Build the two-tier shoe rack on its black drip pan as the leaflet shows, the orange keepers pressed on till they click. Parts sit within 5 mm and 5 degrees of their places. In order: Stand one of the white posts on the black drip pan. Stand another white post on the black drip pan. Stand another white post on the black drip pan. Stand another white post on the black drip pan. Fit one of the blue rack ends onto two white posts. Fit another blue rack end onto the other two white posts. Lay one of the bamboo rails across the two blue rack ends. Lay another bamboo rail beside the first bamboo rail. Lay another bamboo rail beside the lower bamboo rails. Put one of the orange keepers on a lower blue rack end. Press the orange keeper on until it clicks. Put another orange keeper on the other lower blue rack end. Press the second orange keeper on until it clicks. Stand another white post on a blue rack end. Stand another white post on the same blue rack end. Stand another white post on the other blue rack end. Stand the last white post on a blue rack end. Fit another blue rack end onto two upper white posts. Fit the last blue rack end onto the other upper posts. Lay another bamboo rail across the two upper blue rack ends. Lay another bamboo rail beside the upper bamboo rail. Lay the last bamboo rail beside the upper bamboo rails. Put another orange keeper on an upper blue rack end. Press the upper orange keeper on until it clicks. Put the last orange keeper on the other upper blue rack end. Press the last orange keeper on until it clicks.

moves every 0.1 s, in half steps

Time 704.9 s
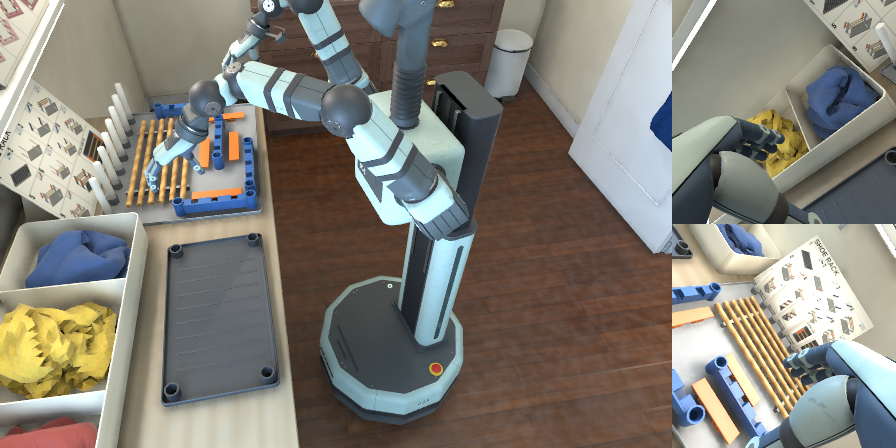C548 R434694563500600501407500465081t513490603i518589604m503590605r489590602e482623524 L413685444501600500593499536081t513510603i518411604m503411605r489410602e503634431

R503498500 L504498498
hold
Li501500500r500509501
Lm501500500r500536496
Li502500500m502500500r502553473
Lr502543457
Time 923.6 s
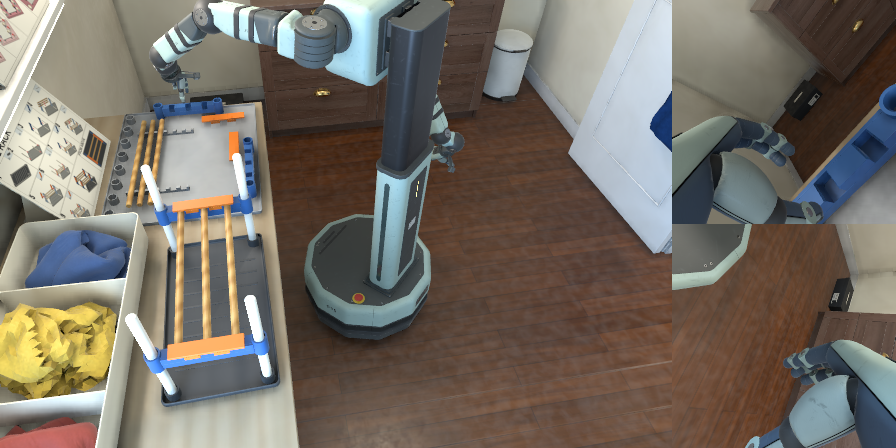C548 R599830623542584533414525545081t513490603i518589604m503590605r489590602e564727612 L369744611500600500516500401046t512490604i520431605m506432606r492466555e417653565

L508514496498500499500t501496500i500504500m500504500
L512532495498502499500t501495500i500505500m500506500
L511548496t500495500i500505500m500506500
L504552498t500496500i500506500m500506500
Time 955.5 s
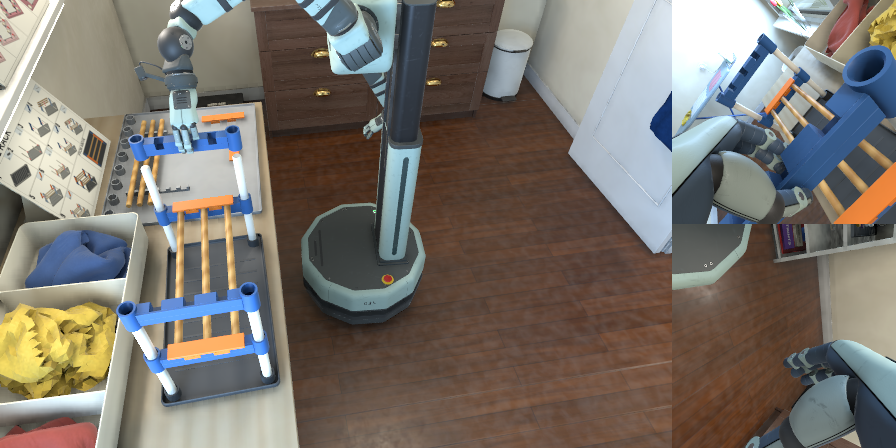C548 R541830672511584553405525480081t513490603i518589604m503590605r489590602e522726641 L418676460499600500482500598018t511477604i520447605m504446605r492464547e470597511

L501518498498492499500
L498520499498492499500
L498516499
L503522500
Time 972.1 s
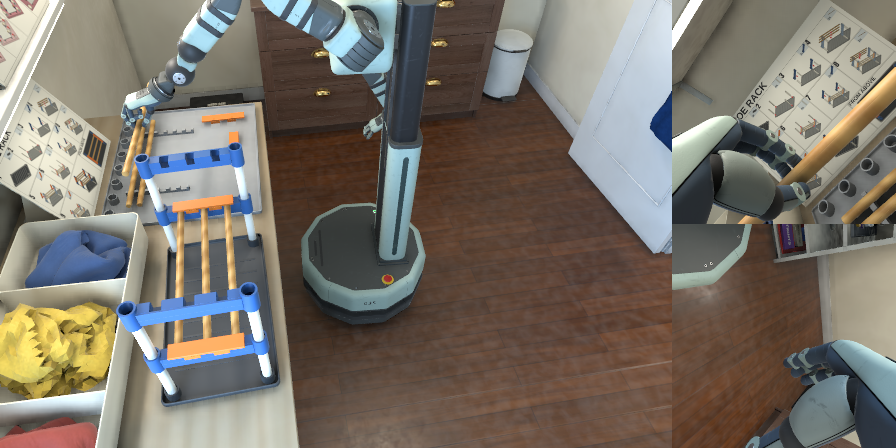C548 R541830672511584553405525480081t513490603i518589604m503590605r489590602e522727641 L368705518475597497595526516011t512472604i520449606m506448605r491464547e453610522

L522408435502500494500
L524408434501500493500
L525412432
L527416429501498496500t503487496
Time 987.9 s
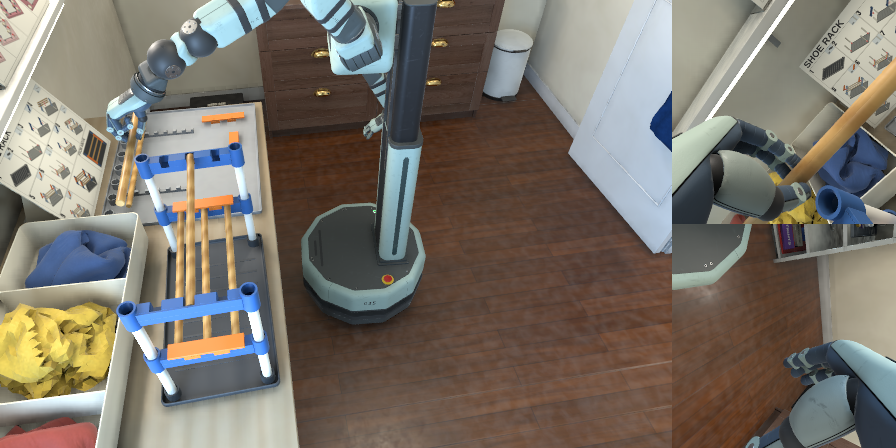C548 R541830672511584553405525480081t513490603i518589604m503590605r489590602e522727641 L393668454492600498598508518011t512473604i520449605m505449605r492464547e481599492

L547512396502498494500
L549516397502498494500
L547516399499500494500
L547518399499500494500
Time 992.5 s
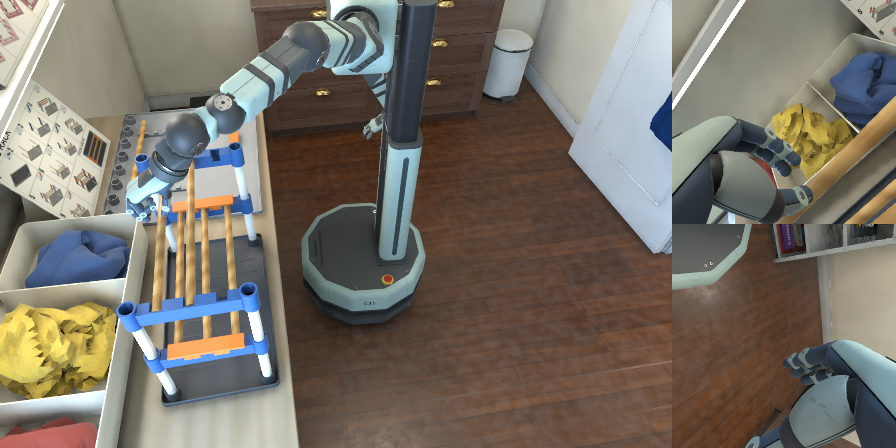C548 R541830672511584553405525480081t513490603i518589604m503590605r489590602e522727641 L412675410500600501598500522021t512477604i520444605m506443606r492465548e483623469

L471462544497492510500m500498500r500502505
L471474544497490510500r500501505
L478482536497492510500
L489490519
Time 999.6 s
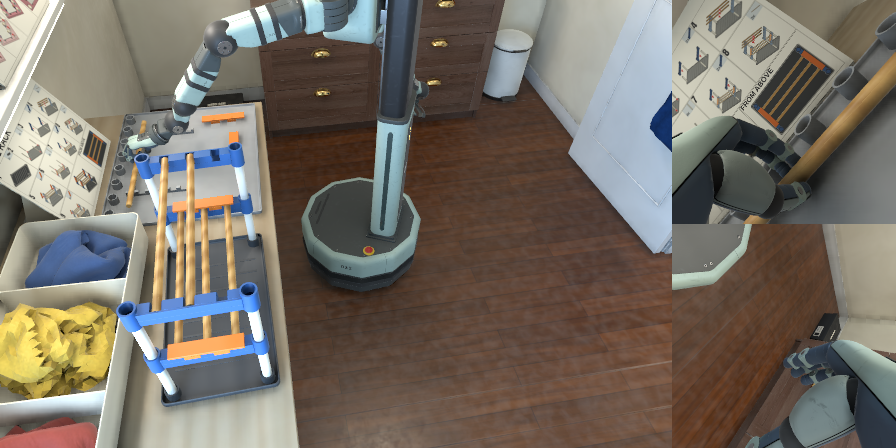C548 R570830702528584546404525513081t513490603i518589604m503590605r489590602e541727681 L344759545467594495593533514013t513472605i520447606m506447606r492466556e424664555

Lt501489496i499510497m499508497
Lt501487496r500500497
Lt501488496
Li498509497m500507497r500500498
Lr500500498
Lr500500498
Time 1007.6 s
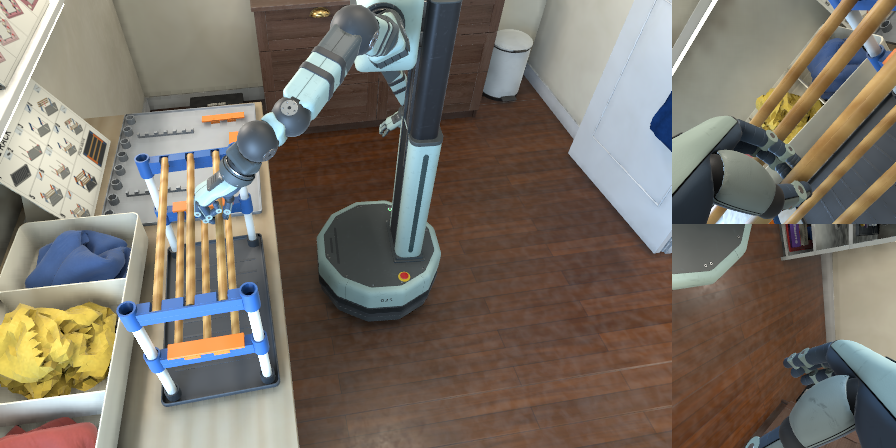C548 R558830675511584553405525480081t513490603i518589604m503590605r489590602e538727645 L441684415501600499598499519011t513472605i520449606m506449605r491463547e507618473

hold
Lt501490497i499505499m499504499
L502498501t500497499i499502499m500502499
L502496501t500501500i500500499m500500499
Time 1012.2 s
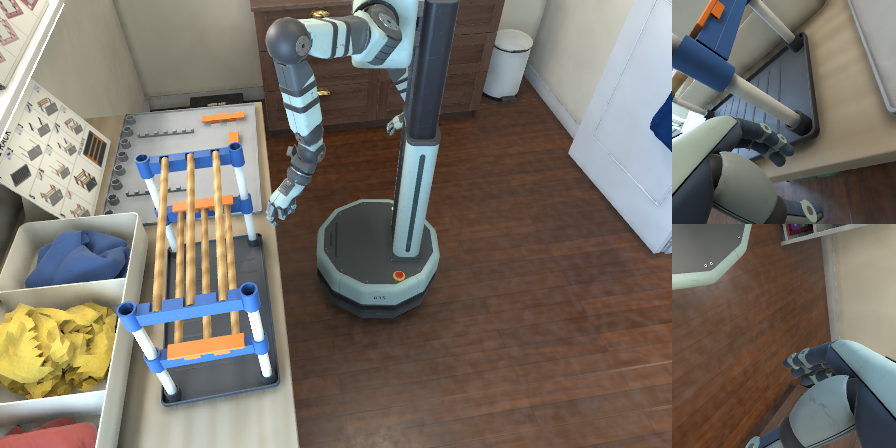C548 R566830676516584552404525489081t513490603i518589604m503590605r489590602e545726649 L463748476500600500573500568046t513490605i520432605m505432605r492466555e471631490

B500484429
B500483424
B500482421
B500482420
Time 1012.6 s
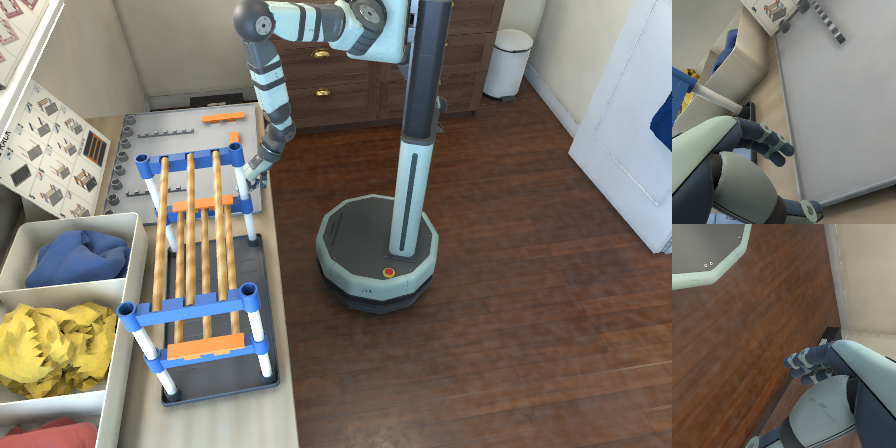C548 R583830676526584547404525509081t513490603i518589604m503590605r489590602e557726653 L441748501500600500586500551046t513490605i520432605m505432605r492466555e451631514

B500482421
B500483425
B500485431
B500487439
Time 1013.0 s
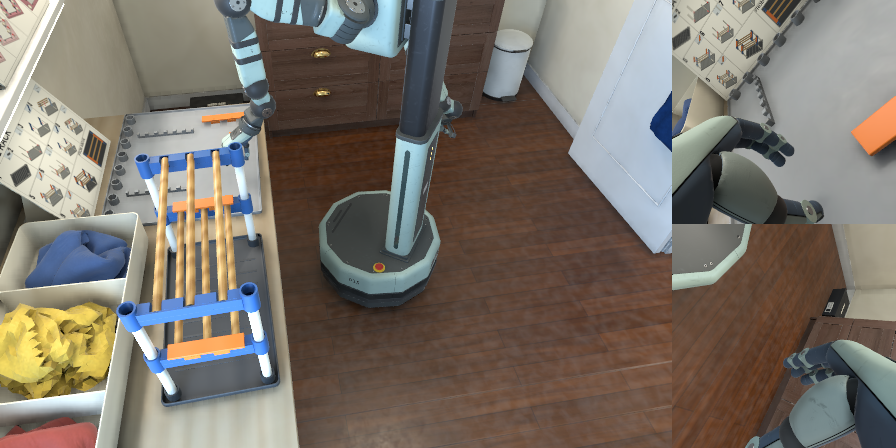C548 R604830671537584539409525532081t513490603i518589604m503590605r489590602e571726655 L423748537500600500596500529046t513490605i520432605m505432605r492466555e437631542

B501489449
B501491460
B500494472
B500497486
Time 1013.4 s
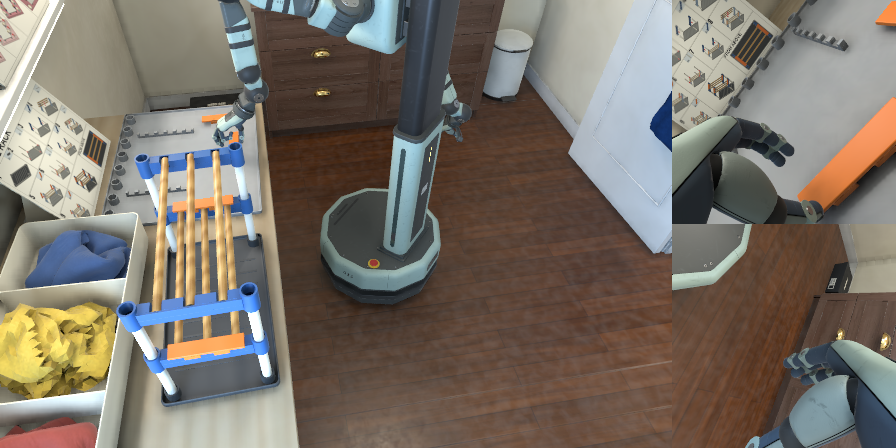C548 R613830666541584534413525543081t513490603i518589604m503590605r489590602e579726655 L417748556500600500599500517046t513490605i520432605m505432605r492466555e432631559

hold
hold
hold
hold
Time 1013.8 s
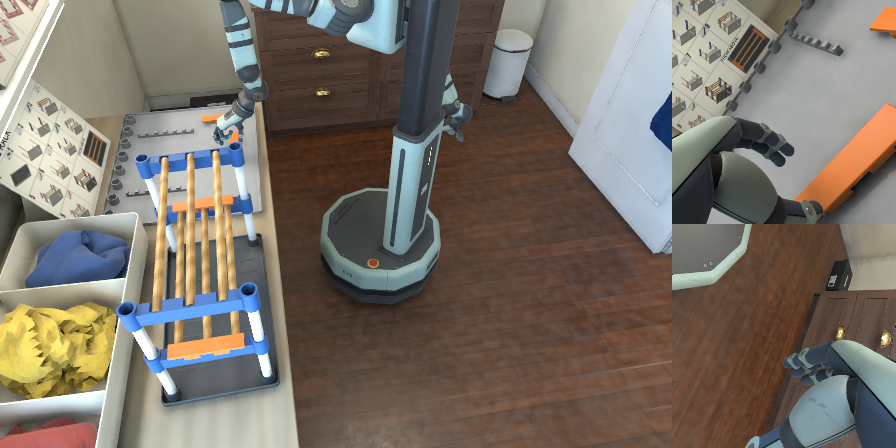C548 R613830666542584534414525544081t513490603i518589604m503590605r489590602e579726655 L417748556500600500599500516046t513490605i520432605m505432605r492466555e432631560

L502498501
hold
hold
L503514503t500498500i500502500m500502500
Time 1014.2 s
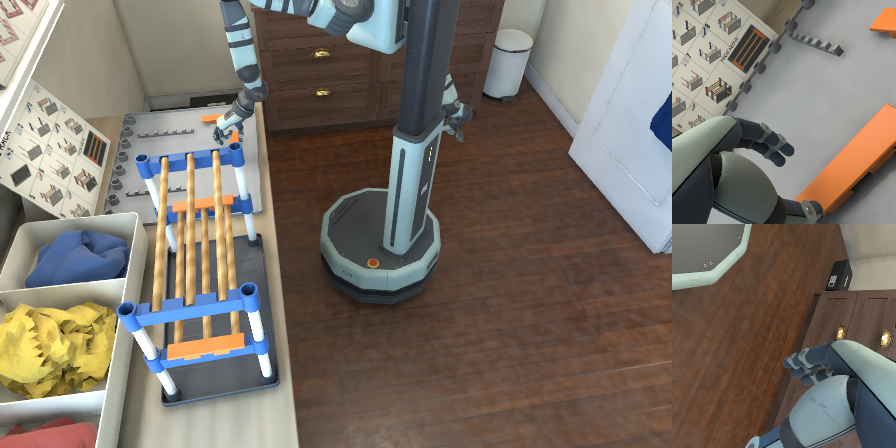C548 R613830666542584534414525544081t513490603i518589604m503590605r489590602e579726655 L417748556500600500599500516046t513490605i520432605m505432605r492466555e432631560

L505530507498500499500t500495500i500505500m500505500
L505544504
L502548504t500495500i500505500m500505500
L502540501t500495500i500505500m500505500
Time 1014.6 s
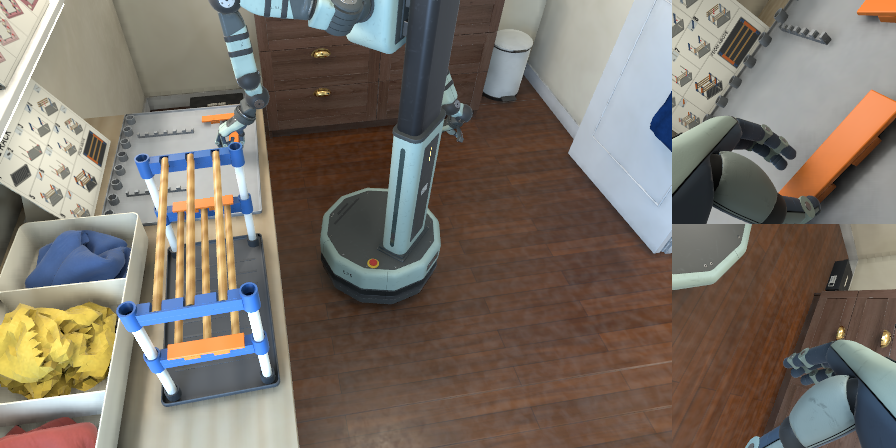C548 R613830666542584534414525544081t513490603i518589604m503590605r489590602e579726655 L417756557501600499599499516036t513485605i520437605m505437605r492466555e429639560

L503528500t500496500i500505500m500505500
Lt500495500i500505500m500505500
L503504500t500499500i500505500m500505500
Lt500494498i500503499m500502499
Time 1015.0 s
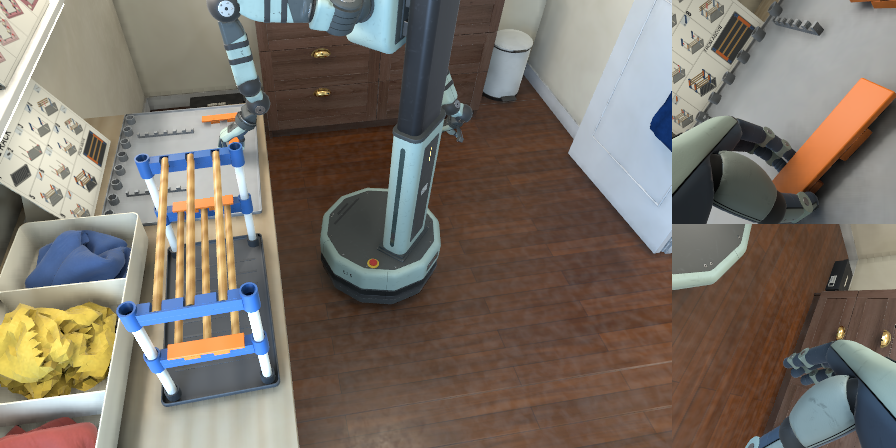C548 R613830666542584534414525544081t513490603i518589604m503590605r489590602e579726655 L417760557501600499599499516028t513482605i520441606m505441606r492466555e429643560

Lt501483495i499507498m500507497r500500498
Lt502473491i499511496m500511495
Lt503472490i499513496m500513495r500500497
L502498501i499514496
Lm499513495r500500498
L502494501r500500498
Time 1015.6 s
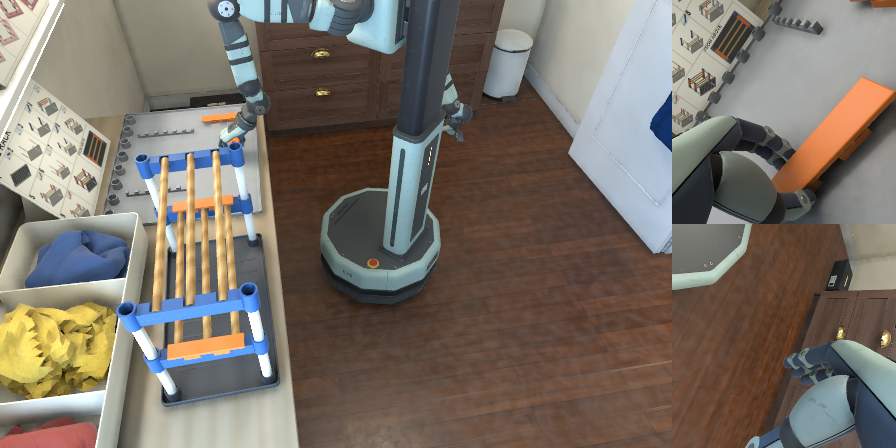C548 R613830666542584534414525544081t513490603i518589604m503590605r489590602e579726655 L417760557501600499599499516025t513480604i520442605m506442605r492466552e429643560

L502476501r500500498
L501454496500498500500
L503436481500490500500r500500498
L504426464500482500500
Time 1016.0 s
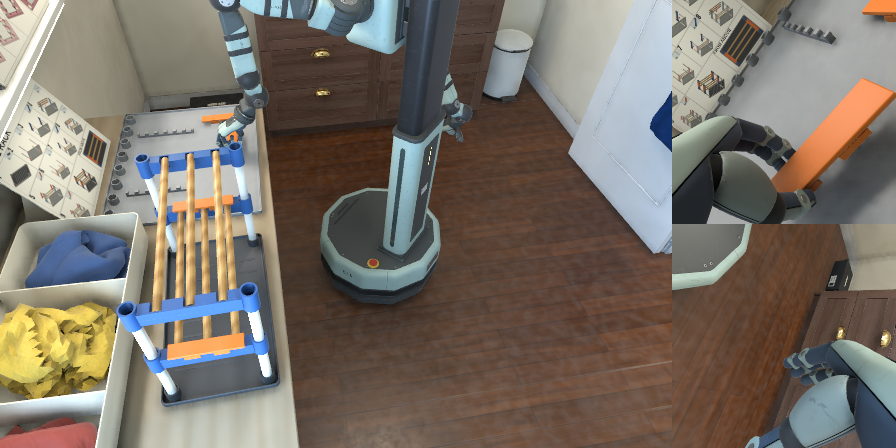C548 R613830666542584534414525544081t513490603i518589604m503590605r489590602e579726655 L417752555501600499598499519025t513480604i520442605m505442605r492466550e431635560

L508424444500474500500
L508426431499466502500r500499498
L508428424499462502500
L508428424500462500500
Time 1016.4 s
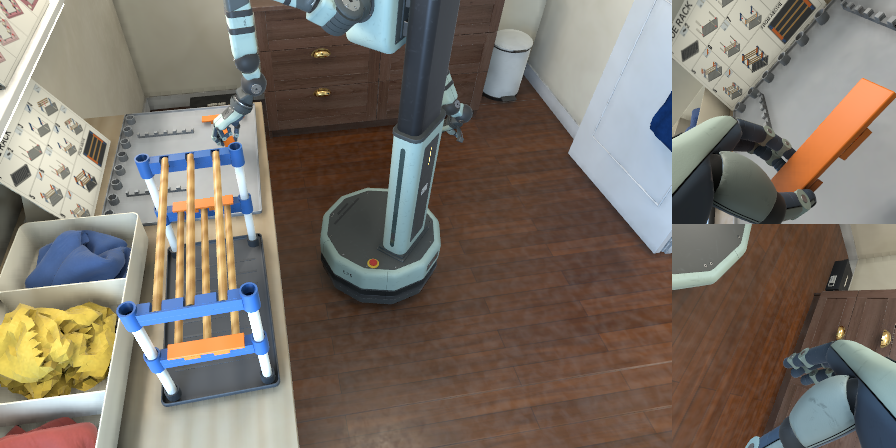C548 R613830666542584534414525544081t513490603i518589604m503590605r489590602e579726655 L418737542501600499592499540025t513480604i520442605m505442605r492465548e437619559

L507428425500462500500
L507428425500462500500r500499499
L507428425499462502500
L508430424497462500500
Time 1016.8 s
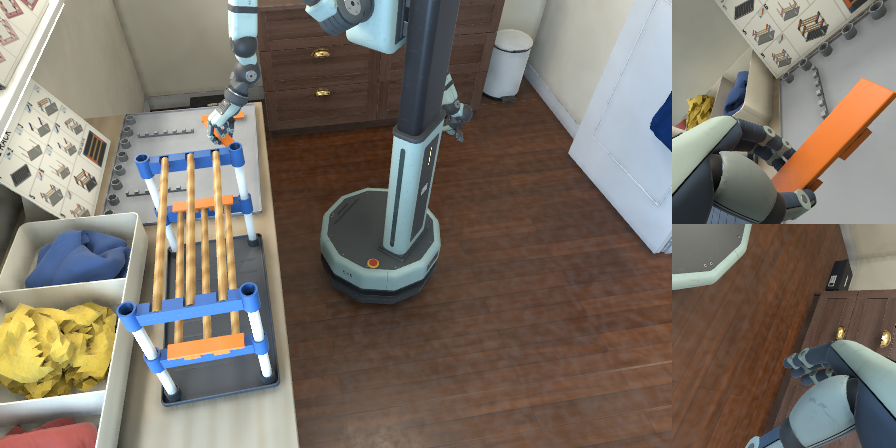C548 R613830666542584534414525544081t513490603i518589604m503590605r489590602e579726655 L419722527501600500577499563025t513480604i520442605m505442605r492464547e445608561

L508430424498462499500
L508430424500462500500
L508430424500462500500
L508432424500464500500
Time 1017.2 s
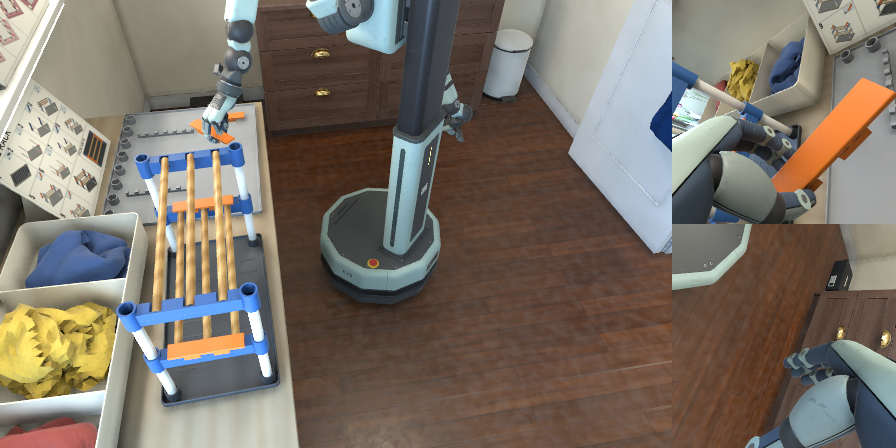C548 R613830666542584534414525544081t513490603i518589604m503590605r489590602e579726655 L421708511501600500557500582025t513480604i520442605m505442605r492464546e452600563

L508430424500464500500
L510432422499462502500e504494514
L508432421497462500500e495502512
L507434423498462499500e498502499
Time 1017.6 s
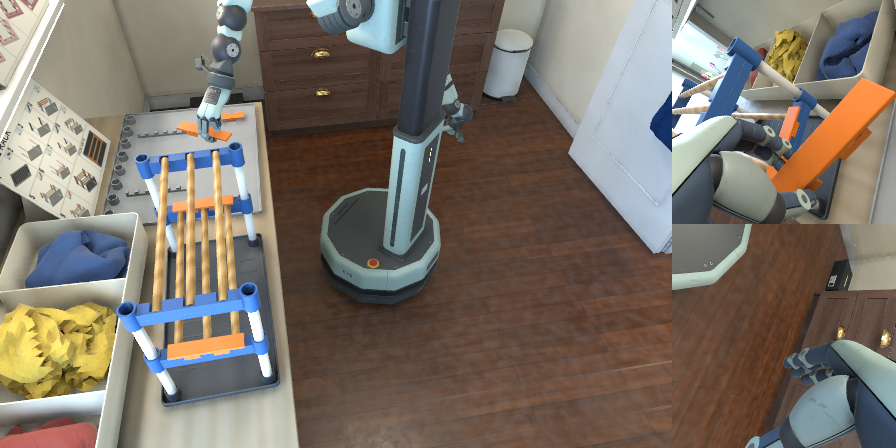C548 R613830666542584534414525544081t513490603i518589604m503590605r489590602e579727655 L422696497500600500537500593025t513480604i520442605m505442605r492464546e454598565

L507432423500462500500e504500483
L510434422500462500500
L511434421500462500500
L511438421500462500500
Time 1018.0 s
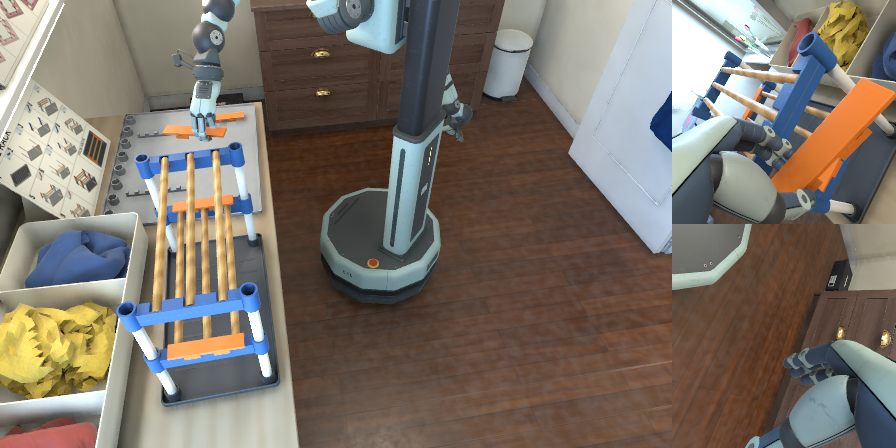C548 R613830666542584534414525544081t513490603i518589604m503590605r489590602e579726655 L424681478501600500507500600025t513480604i520442605m505442605r492464546e455599560

L510454425499466502500
L509472430499468502500
L507490441500474500500
L504500457500482500500
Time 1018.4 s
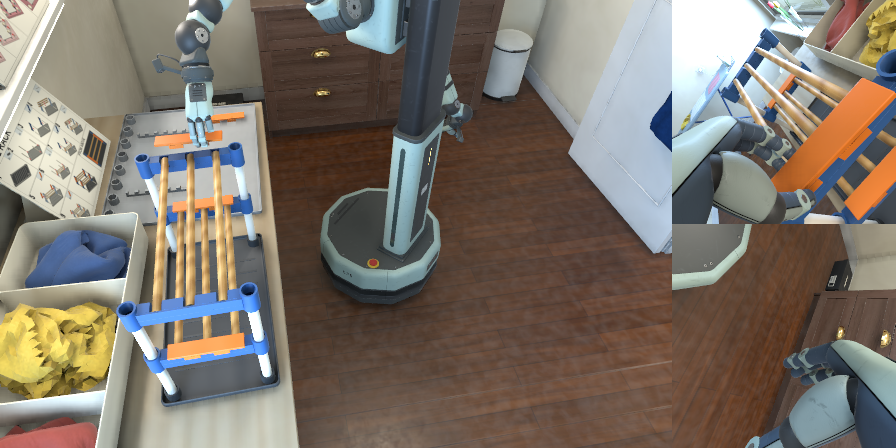C548 R613830666542584534414525544081t513490603i518589604m503590605r489590602e579726655 L425674463501600500484500599025t513480604i520442605m505442605r492464546e453603551

L505502478
hold
hold
hold
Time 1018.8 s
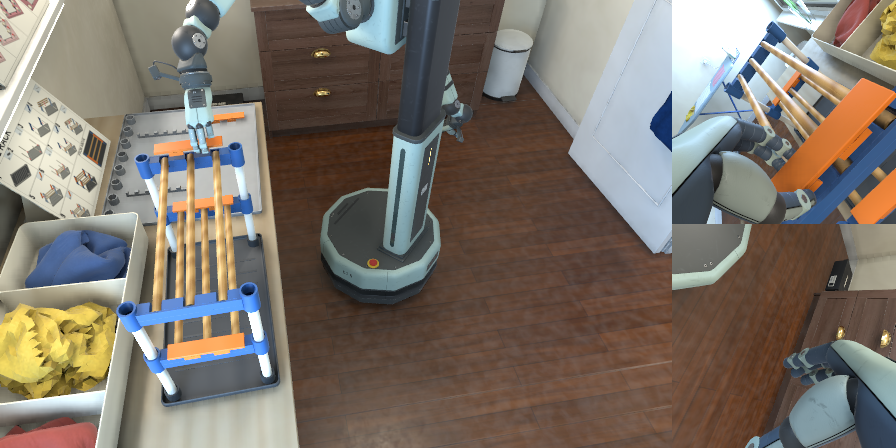C548 R613830666542584534414525544081t513490603i518589604m503590605r489590602e579726655 L426675460501600500480500598025t513480604i520442605m505442605r492464546e453605548

hold
L500500500500498500500i497515496
L497504503
L495508506498498499500
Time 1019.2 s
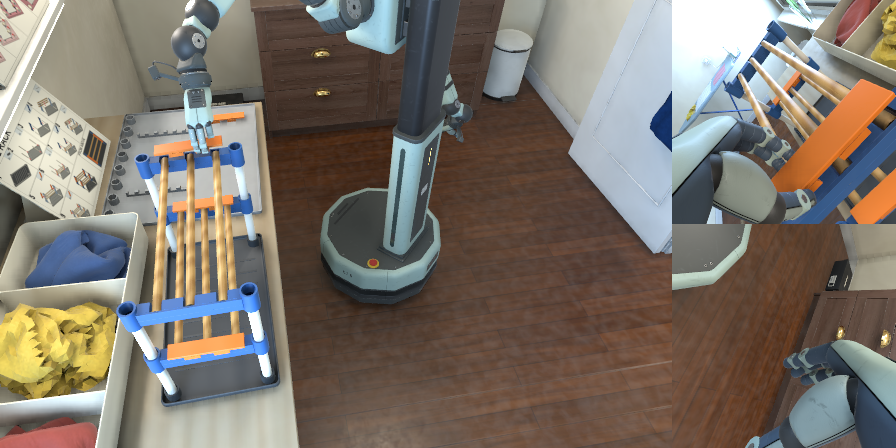C548 R613830666542584534414525544081t513490603i518589604m503590605r489590602e579726655 L426675460501600500480500598025t513480604i519442605m505442605r492464546e452605548

L495510506
L496508505498498499500
L497510503
L500514503
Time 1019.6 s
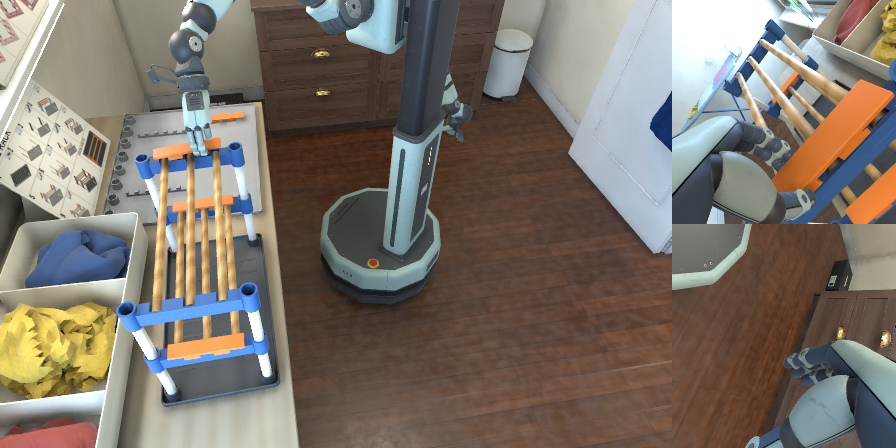C548 R613830666542584534414525544081t513490603i518589604m503590605r489590602e579726655 L424678461502600499479501598025t513480604i519442605m505442605r492464546e451607548

L503518503
L503516503
L502512501
hold
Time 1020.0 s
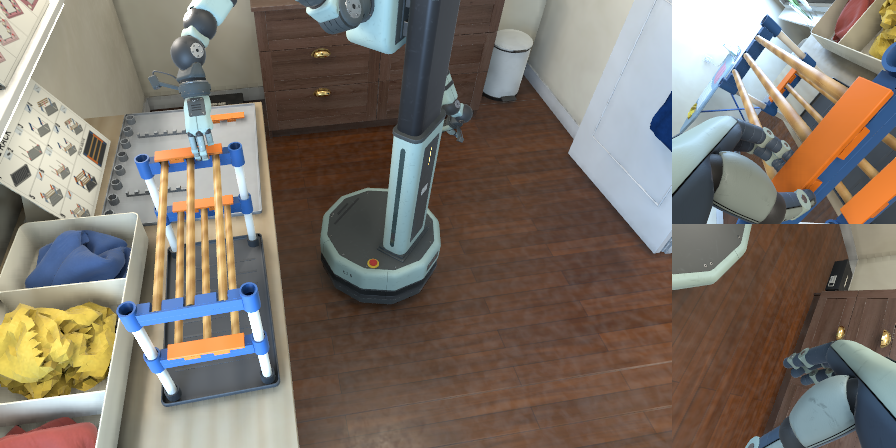C548 R613830666542584534414525544081t513490603i518589604m503590605r489590602e579726655 L425681461501600499478501598025t513480604i519442605m505442605r492464546e450608548

hold
hold
Lt502479494i500511497m500510497
L502496501t501493499i500504499m500504499
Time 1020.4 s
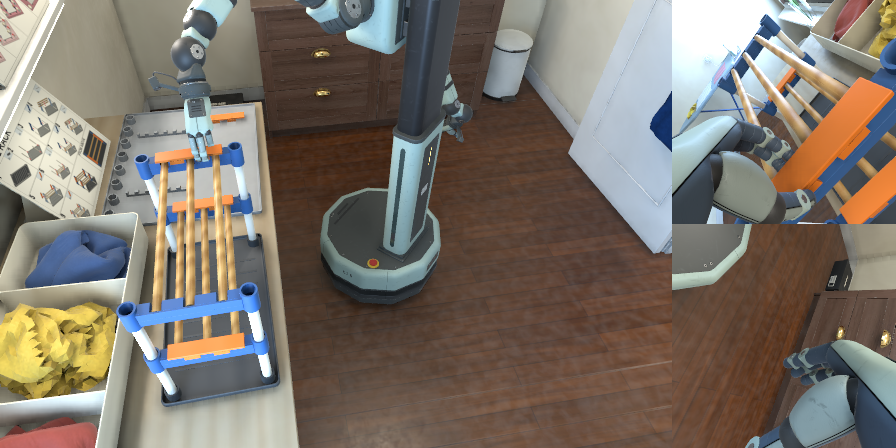C548 R613830666542584534414525544081t513490603i518589604m503590605r489590602e579726655 L424681461502600499479501598026t513480604i519442605m505442605r492464546e450608548

L502494501t500501500i499500500m500499500
L500492503i499499500
L500490503i500499500m500499500
L503486503t500500499i500499500m500499500
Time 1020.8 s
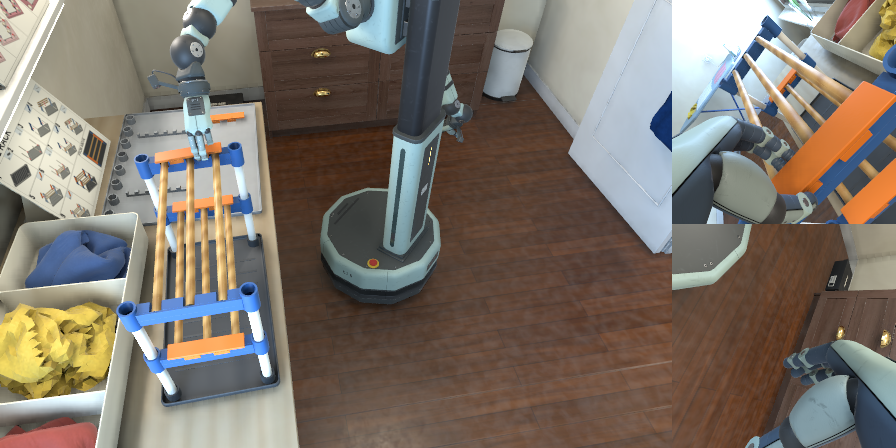C548 R613830666542584534414525544081t513490603i518589604m503590605r489590602e579726655 L424680461502600499479501598030t513482604i519440606m505440605r492464546e450607548

L503480503t500502500i500497500m500497500
L499474502t500507500i500494500m500493500r500501503
L487478497i501494500r500501504
L475486495502500501500t500504500i501497500m500497500r500500505
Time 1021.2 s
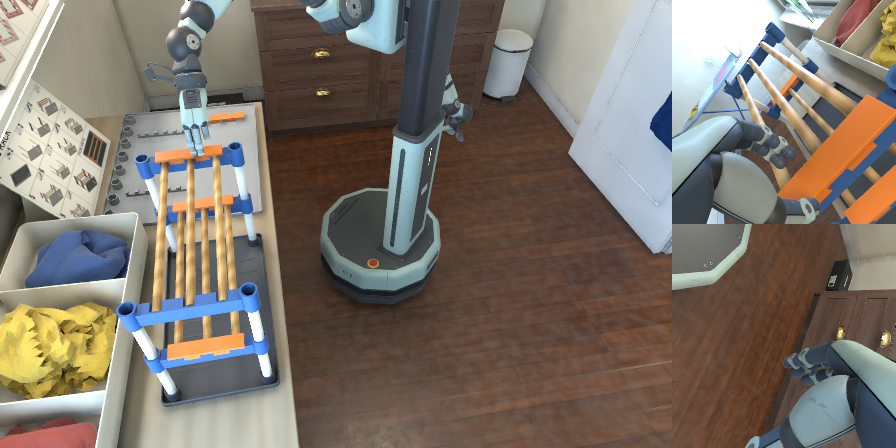C548 R613830666542584534414525544081t513490603i518589604m503590605r489590602e579726655 L423676461501600499479501598042t513488604i519434606m505434605r492465550e451607548

L470496496t500501500r500501505
L473500495502500501500r500501504
L483502499t500499500r500501503
hold
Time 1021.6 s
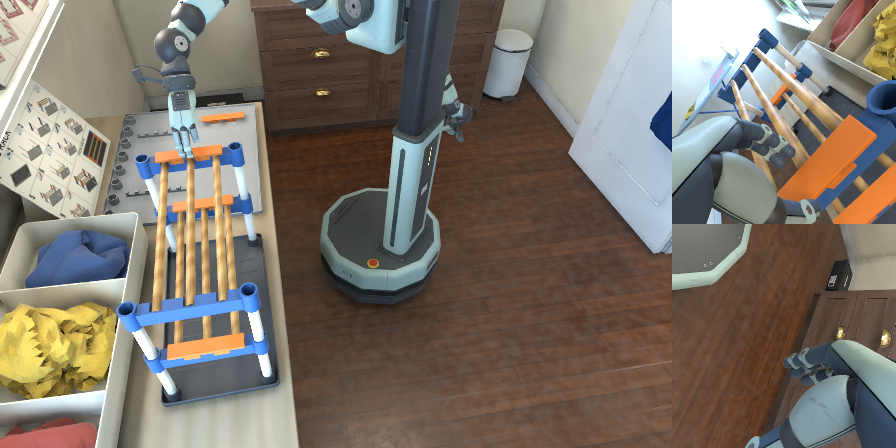C548 R613830666542584534414525544081t513490603i518589604m503590605r489590602e579726655 L417676460501600500479500598042t513488604i520434606m505434605r492466554e449610546

Lr500500501
L503496503r500500501
hold
hold
Lt500497500i500504500m501503500
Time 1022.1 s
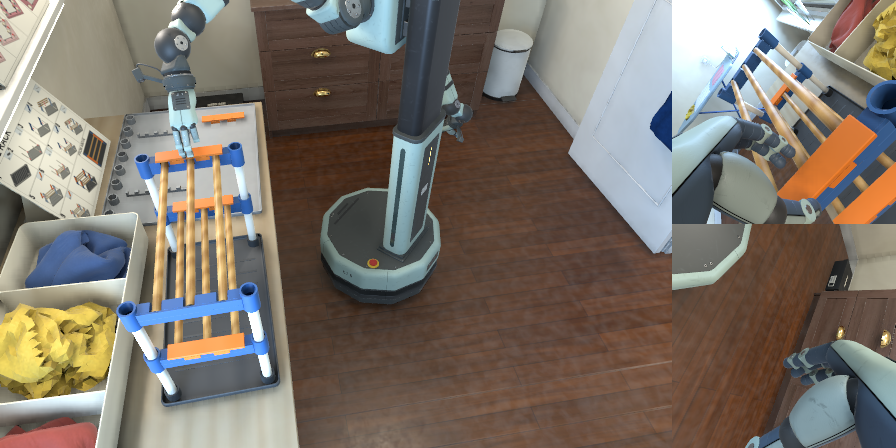C548 R613830666542584534414525544081t513490603i518589604m503590605r489590602e579726655 L418676460501600500479500598041t513488604i520434606m505434605r492466555e449610546

L502500501t500493500i500507500m501507500
Lt500490500i500510500m500510500
Lt500489500i500511500m500511500
Lt500490500i500507500m500511500
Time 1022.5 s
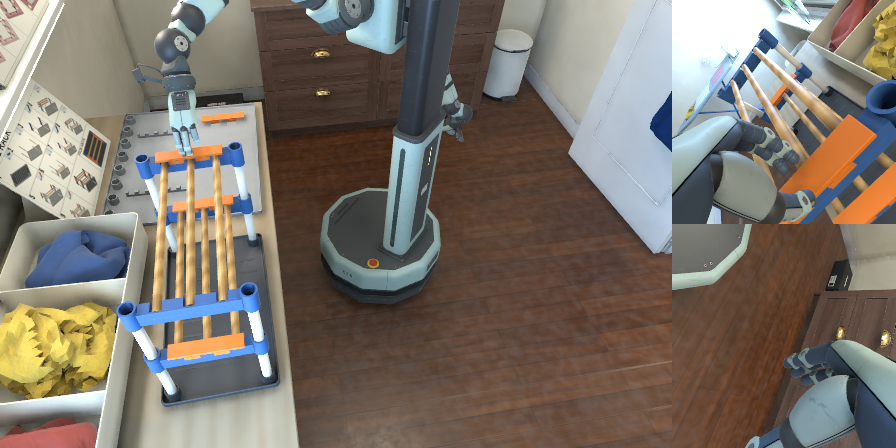C548 R613830666542584534414525544081t513490603i518589604m503590605r489590602e579726655 L418676460501600500479500598022t513478604i520444606m505444605r492466555e449610546

Lt500492500i500506500m500505500
Lt500497500i500505500m500504500
Lt500501500i500502500m500501500
Lt500495498i500504498m500505498r500500499
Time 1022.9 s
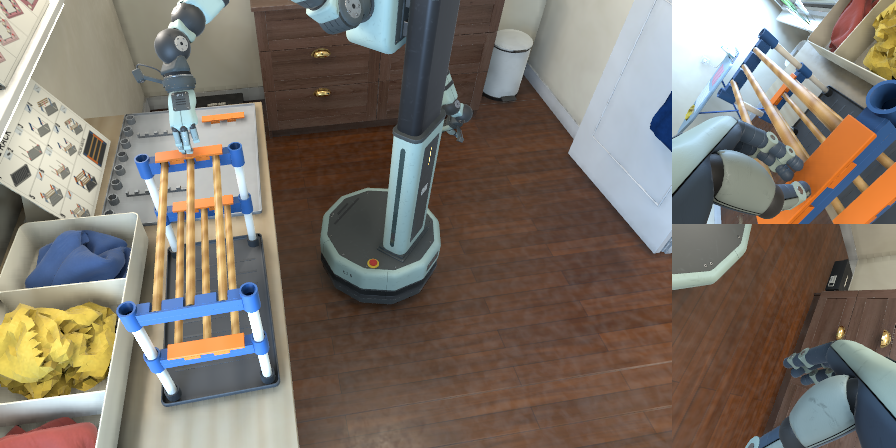C548 R613830666542584534414525544081t513490603i518589604m503590605r489590602e579726655 L418676460501600500479500598009t513472604i520451606m505450606r492466555e449610546

Lt500499500i500501500m500501500r500501500
Lt500498499i500502499m500501499r500501500
L502500501t501492497i499505498m499504498r500500499
Lt502483493i498509496m499508496r500500497
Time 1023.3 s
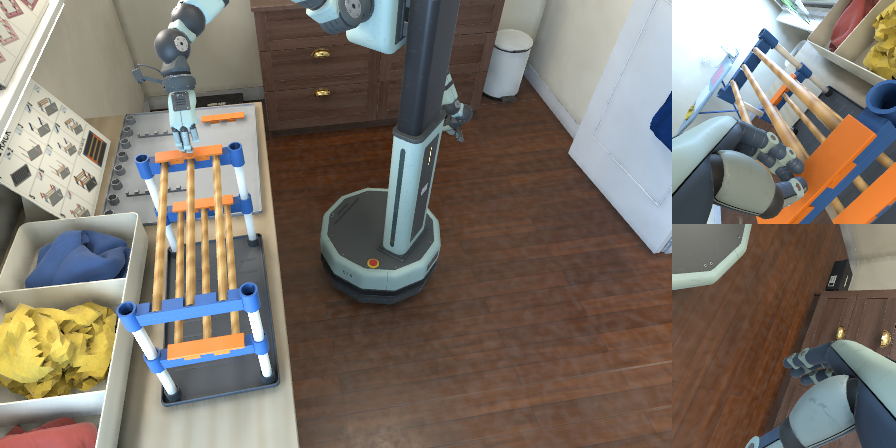C548 R613830666542584534414525544081t513490603i518589604m503590605r489590602e579726655 L418676460501600500479500598000t513465602i519456604m505455603r492467555e449610546

L502500501t502483493m499508496
L502500501t501491497i499504499m500504499r500500498
Lt500501501i500501500m501499501r500500498
L503500503t499509504i501496502m501494503r500500503
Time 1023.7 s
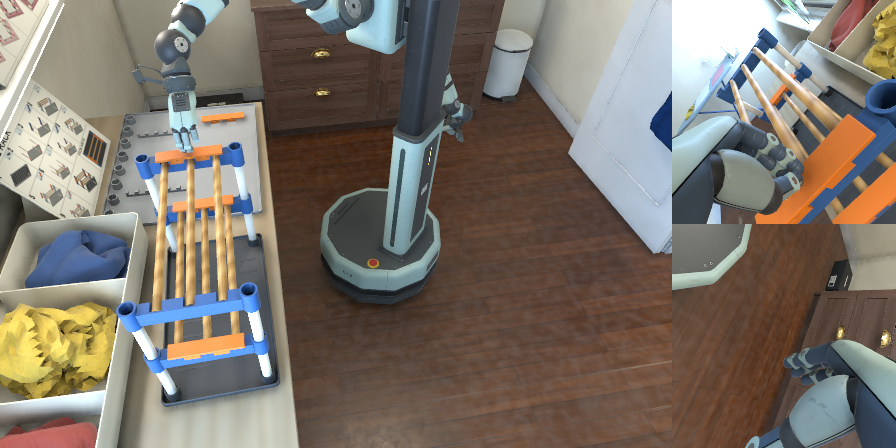C548 R613830666542584534414525544081t513490603i518589604m503590605r489590602e579726655 L418677459501600500479500598000t513463602i519455604m505456603r492467552e449610546

L503502503i501496501
hold
hold
L502502501
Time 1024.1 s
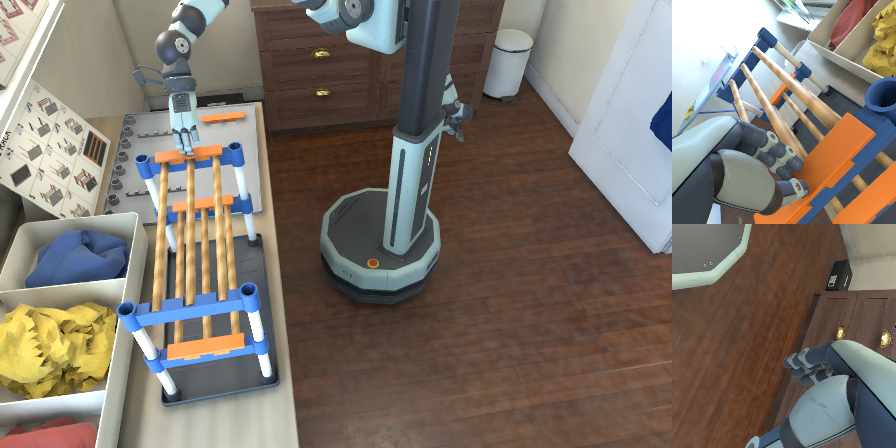C548 R613830666542584534414525544081t513490603i518589604m503590605r489590602e579726655 L418677460501600500479500598006t512470605i520451605m505452605r492467555e449610546

L502506501
L500510503
L500514503
L503518503t501500500
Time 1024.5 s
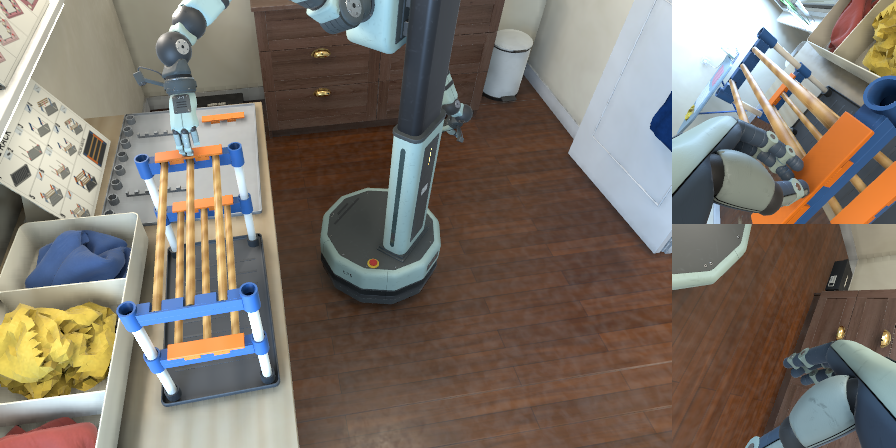C548 R613830666542584534414525544081t513490603i518589604m503590605r489590602e579726655 L418678460500600499479501598006t512470605i520451605m505452605r492467555e449610546

L502524501
L502530501503500500500
L500534500t501501500i500501500
L500536500
